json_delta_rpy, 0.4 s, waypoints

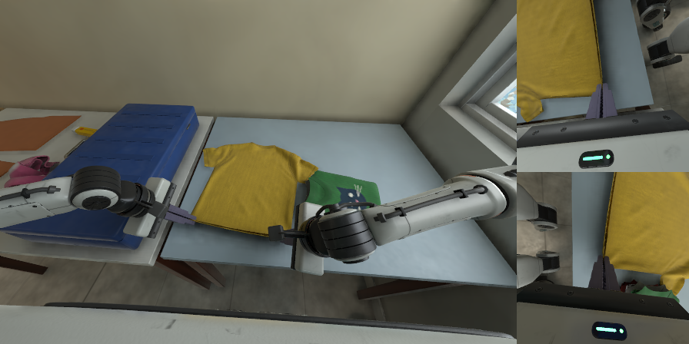R 319 -63 829, 29 20 -94, 96 -13 27, 3. L 359 221 828, 21 -28 -94, -96 14 -26, 3. Base. Head 3 50. Camera 147 4 1316, 64 3 -76, 5 -100 0

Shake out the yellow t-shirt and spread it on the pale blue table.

{"right": {"position": {"x": 0.4, "y": -0.1, "z": 0.1}, "rotation": {"roll": 0.0, "pitch": 0.1, "yaw": 0.0}, "grip": 0.14}, "left": {"position": {"x": 0.3, "y": 0.1, "z": 0.0}, "rotation": {"roll": 0.0, "pitch": 0.1, "yaw": 0.0}, "grip": 0.10}, "head": {"pan": 0.0, "tilt": -0.1}}
